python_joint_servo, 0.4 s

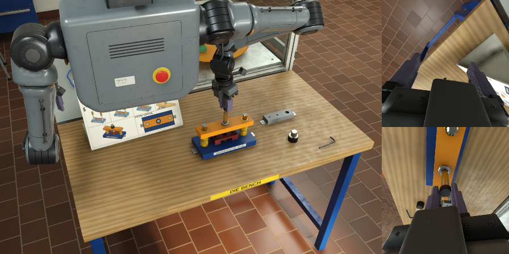R joints 43 83 -85 136 -66 -41 22, 220 -374 203, 6 -14 -99, 91 42 0, 23. L joints -6 10 -3 115 28 -110 17, 380 300 195, 0 0 -100, 63 -77 0, 94. Torso joints 664. Base. Camera -938 119 1144, 73 -22 -64, -29 -96 0
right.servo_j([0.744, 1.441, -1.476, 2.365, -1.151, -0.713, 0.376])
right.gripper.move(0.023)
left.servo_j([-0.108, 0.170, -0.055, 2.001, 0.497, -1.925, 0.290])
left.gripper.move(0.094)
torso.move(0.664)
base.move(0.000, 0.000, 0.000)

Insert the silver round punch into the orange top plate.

right.servo_j([0.716, 1.368, -1.607, 2.217, -0.925, -0.771, 0.212])
right.gripper.move(0.000)
left.servo_j([-0.108, 0.169, -0.055, 1.999, 0.497, -1.922, 0.289])
torso.move(0.665)
